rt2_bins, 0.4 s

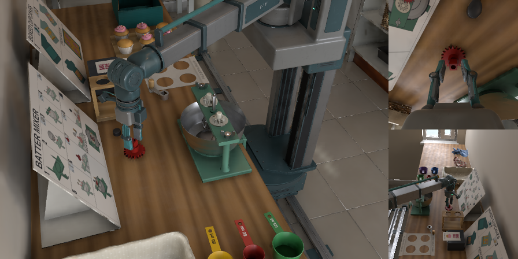R 690 428 50, 0 0 -100, -72 -70 0, 36. Base. Camera 784 1358 885, -22 -72 -65, -96 28 1

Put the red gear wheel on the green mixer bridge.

0 128 128 128 128 128 128 235 128 128 128
